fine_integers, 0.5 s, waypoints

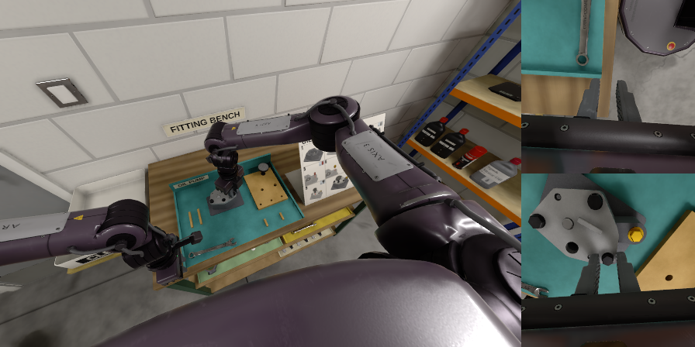R 511 -21 886, 0 0 -100, 66 -75 0, 20. L 292 180 897, 0 0 -100, -100 -9 0, 20. Base. Camera 128 -20 1490, 58 -18 -79, -29 -96 0
51063,-2081,88551,-29393,-11086,34,2046,29240,17988,89741,23162,-21207,1,1988,0,0,0

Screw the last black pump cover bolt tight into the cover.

51094,-2061,88627,-20043,-24133,46,2046,29241,17971,89753,23282,-21208,56,1988,-53,67,3
